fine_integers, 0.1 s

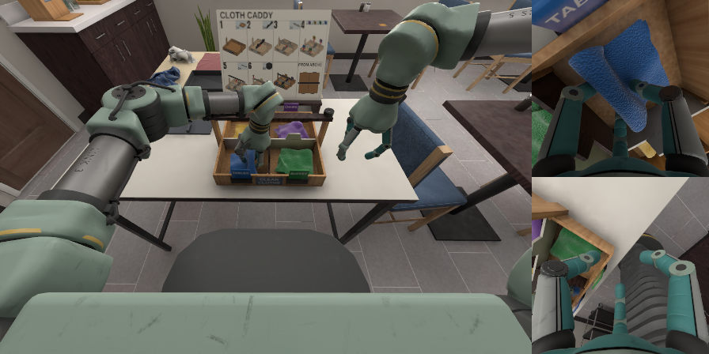R 438 -233 180, 0 1 -100, -100 -8 0, 64, tips 0 -41 147, 34 20 147, -35 20 147. L 526 53 34, -1 22 -98, 0 98 22, 30, tips 0 23 147, 20 -11 147, -20 -11 147. Base. Head 0 54. Camera 100 -1 525, 58 0 -81, 0 -100 0
43834,-23295,17992,-23071,21202,73,6430,0,-4069,14671,3448,1997,14687,-3467,1977,14697,52625,5308,3373,-50,-31157,-3399,2959,0,2302,14694,1962,-1141,14673,-1958,-1144,14687,0,0,0,15,9426

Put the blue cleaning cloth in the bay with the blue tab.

43834,-23283,17996,-23075,21207,64,6477,0,-4005,14673,3475,2004,14688,-3410,2004,14697,52645,5042,3327,-55,-31237,-2460,3812,0,2802,14694,2462,-1441,14673,-2458,-1444,14687,1,-1,0,22,9425
